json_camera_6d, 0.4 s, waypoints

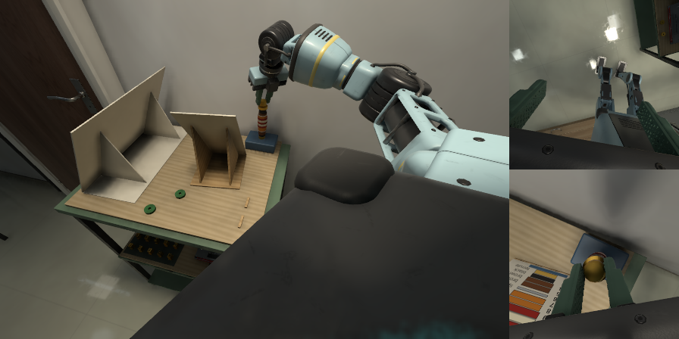R 29 -239 715, -13 43 89, 93 -27 26, 25. L -311 197 40, 0 70 71, 70 -51 50, 110. Base. Head -46 46. Camera 556, 0 -70 -71
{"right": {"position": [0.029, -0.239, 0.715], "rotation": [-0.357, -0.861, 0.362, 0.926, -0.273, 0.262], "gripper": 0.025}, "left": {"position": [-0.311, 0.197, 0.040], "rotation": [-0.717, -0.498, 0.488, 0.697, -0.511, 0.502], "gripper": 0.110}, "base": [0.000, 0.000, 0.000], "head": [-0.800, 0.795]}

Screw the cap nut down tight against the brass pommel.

{"right": {"position": [0.028, -0.239, 0.715], "rotation": [0.451, -0.829, 0.330, 0.878, 0.346, -0.331], "gripper": 0.015}, "left": {"position": [-0.311, 0.198, 0.040], "rotation": [-0.717, -0.498, 0.488, 0.697, -0.512, 0.502], "gripper": 0.110}, "base": [0.000, 0.000, 0.000], "head": [-0.800, 0.795]}
